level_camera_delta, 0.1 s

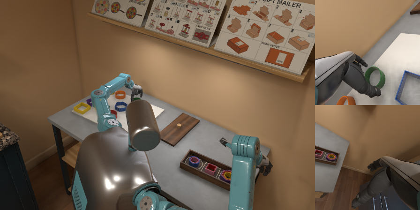R 377 720 637, 0 100 0, 89 0 45, 96, tips 15 -12 123, 21 106 124, 4 106 125. L -90 1056 1630, 0 100 0, -66 0 -75, 53, tips 15 0 125, 15 -92 125, 7 -44 74. Base. Camera 1110, 3 56 83, 100 -6 0

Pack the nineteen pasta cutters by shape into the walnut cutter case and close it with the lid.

R500500500 L500514500500500500485t500489500i500512500m500500500 B500500500
